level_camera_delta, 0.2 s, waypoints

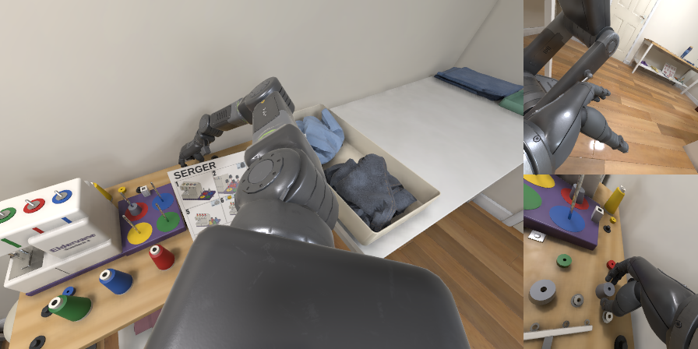R -276 640 592, 0 100 0, -99 0 -10, 34, tips 15 21 124, 24 70 126, 6 71 125, -10 40 66, -21 39 60. L 1 879 -423, 65 47 -60, -69 3 -73, 96, tips 15 12 123, 21 -106 124, 4 -106 125, -13 -107 122, -28 -104 102. Base. Head -77 49. Camera 1432, 1 75 66, 100 -1 0

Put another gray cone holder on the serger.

R500499500499501500476t501513498i499489498m500490499r500500500l500501499 L500500500500499501500 B500500500 E501500
